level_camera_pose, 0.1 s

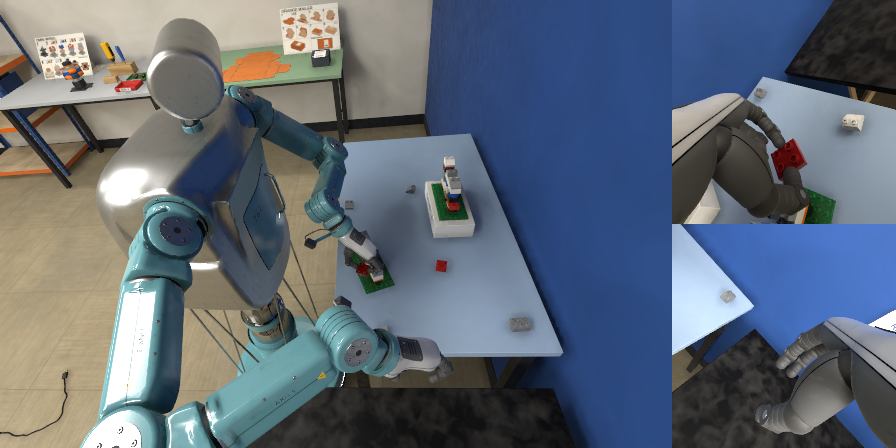R 66 636 250, 0 100 0, 100 0 9, 47, tips 15 16 124, 21 78 125, 4 78 125. L -10 771 586, 0 100 -1, -91 1 40, 16, tips 17 -25 107, 19 -67 108, 6 -45 63. Base. Camera 926, -8 70 71, 99 11 0
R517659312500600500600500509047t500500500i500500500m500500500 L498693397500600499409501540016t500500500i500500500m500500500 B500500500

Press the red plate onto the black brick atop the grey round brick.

R517659312500600500600500509048 L501694403500600500401500513000t501485493i502515493
